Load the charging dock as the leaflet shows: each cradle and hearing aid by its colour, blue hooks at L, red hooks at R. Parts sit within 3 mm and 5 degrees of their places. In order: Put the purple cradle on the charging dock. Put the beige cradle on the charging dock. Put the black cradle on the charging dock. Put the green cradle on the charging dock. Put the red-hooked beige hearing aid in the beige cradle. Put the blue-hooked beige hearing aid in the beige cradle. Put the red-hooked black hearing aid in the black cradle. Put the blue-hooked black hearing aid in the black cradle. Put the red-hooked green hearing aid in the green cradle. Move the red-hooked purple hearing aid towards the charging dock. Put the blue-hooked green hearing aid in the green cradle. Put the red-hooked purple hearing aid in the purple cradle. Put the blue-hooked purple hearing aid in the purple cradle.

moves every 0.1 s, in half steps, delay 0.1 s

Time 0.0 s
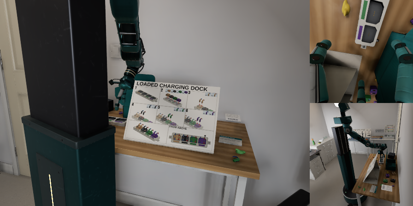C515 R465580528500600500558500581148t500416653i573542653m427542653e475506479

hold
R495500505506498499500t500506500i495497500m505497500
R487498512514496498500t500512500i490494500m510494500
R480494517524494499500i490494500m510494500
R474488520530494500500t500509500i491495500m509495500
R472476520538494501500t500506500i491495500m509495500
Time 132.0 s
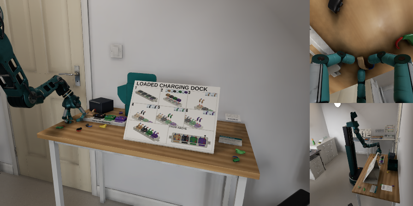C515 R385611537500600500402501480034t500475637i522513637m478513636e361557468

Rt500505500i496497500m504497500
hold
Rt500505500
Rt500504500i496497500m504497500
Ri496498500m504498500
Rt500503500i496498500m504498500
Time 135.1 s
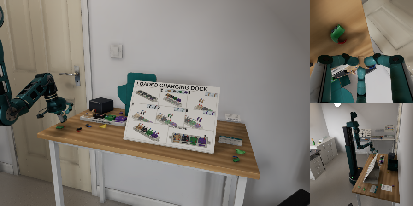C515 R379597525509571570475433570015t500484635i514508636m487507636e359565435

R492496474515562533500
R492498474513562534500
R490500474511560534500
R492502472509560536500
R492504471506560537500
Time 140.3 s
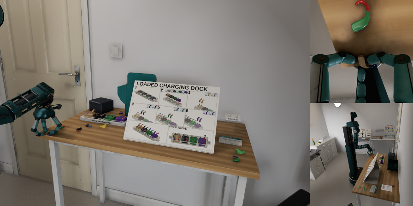C515 R368611493500600500559500419032t500476636i521512637m480512636e352564419

R500474500501490492500
R498482500500476484500
R494488497500462474500
R494490497499452467500
R494490497499446464500
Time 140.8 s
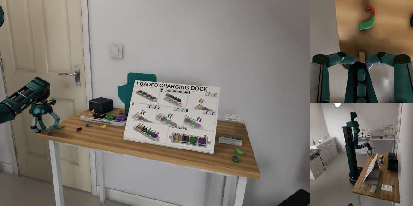C515 R368606492512599501571493430032t500476636i521512637m479512636e354564419

R494488497500442462500
R492488497498440459500
R492488497496440461500
R494490497496442461500
R495490495496442461500
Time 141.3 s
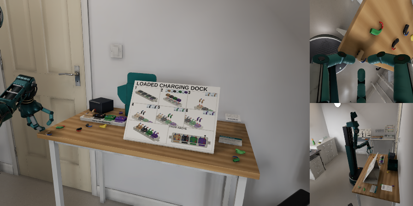C515 R367603492545588516589459479032t500476636i521512637m479512636e358564416

R495490495494440461500
R495490495492440462500
R495492495490442462500
R497494495490442460500
R497494495488442460500
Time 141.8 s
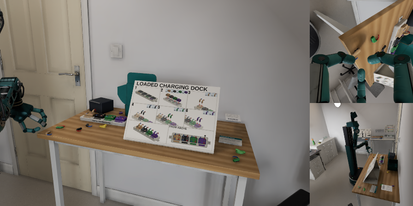C515 R366600492558571540566430528032t500476636i521512637m479512636e364563413

R497496495488442460500
R497496495488444460500
R499498496486444459500
R499498496484444459500
R501500496484444459500
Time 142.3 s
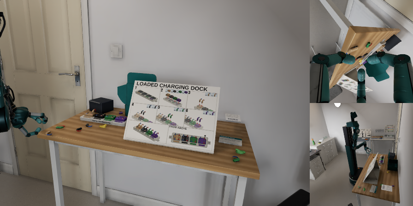C515 R366598491554556563513421559032t500476636i521512637m479512636e371561411

R501502494482444459500
R501504494482444459500
R501506494480444459500
R503506496480444459500
R503506496478446460500
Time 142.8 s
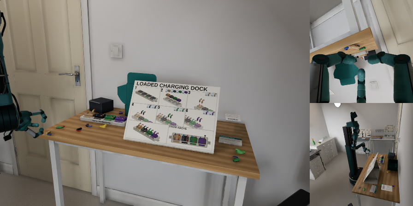C515 R365599490537551578452439563032t500476636i521512637m479512636e379559408

R503506494476446460500
R503508494476446458500
R505508493476448456500
R505510495476450456500
R505510497476450456500
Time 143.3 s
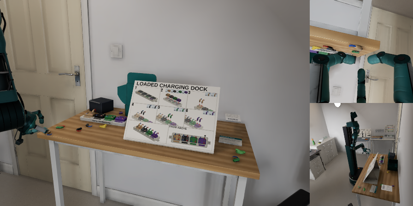C515 R366601489520557579413473541032t500476636i521512637m479512636e386556405

R504512499477452454500
R505512497479456454500
R504512499482462457500
R506512501484468461500
R504510503487474468500
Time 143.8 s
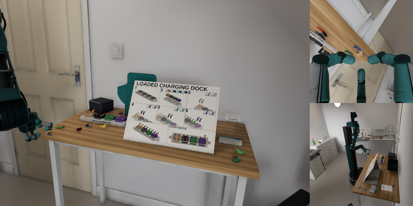C515 R367604488514568572402521499032t500476636i521512637m479512636e390554404

R504508501489480476500
R502504500494486485500
hold
R500500500500500498500
hold
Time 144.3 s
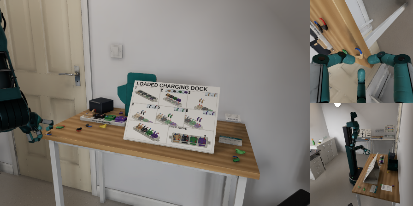C515 R368606488515571569408535484032t500476636i521512637m479512636e390554403

hold
R500500500500500500500
R498498500494500497500t500501500i499499500
R496496501487504494500
R493494503475506490500
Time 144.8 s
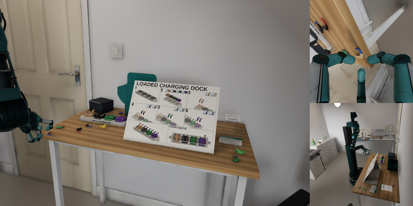C515 R368606488517572567408536484031t500476636i521512637m479512636e390554404

R491494505465508489500
R493494507457510491500
R496492512450512498500
R504492515446512508500
R507494517451510519500
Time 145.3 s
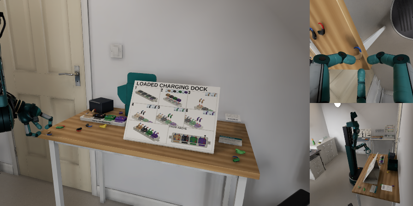C515 R366604489525590535408533479030t500477636i520512636m479512636e375560409

R510496516460506524500
R510494514468502525500
R508494511474498522500
R509496509481496517500
R505498505490496513500
